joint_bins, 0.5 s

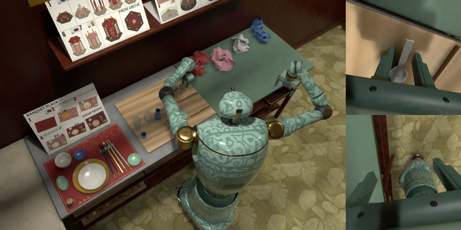R joints 130 80 -85 113 -139 153 -159, 413 -416 233, 1 0 -100, -76 -66 -1, 99. L joints 102 19 -89 59 122 -108 19, 656 154 40, -1 1 -100, -83 -56 0, 32. Torso joints 197. Base. Camera -588 432 1627, 53 -9 -84, -11 -99 3

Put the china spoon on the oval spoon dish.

128 128 128 128 128 128 128 228 125 128 128 127 125 131 126 1 128 128 128 128
